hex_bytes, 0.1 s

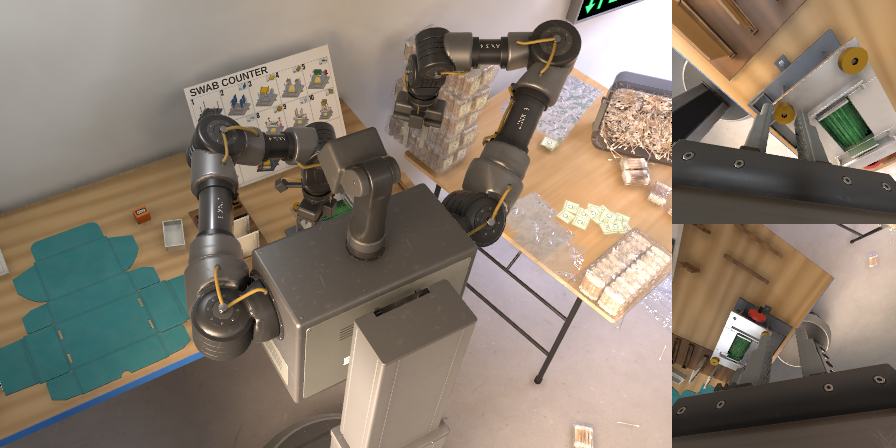R 252 1245 1302, 0 100 0, 96 0 -27, 29. L 26 1421 1168, 0 100 0, 41 0 91, 28. Base. Camera 1557, 4 77 64, 100 -5 0

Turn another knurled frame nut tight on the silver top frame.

800800800800800800BD08077FD7FB8137F5563BE9800800800
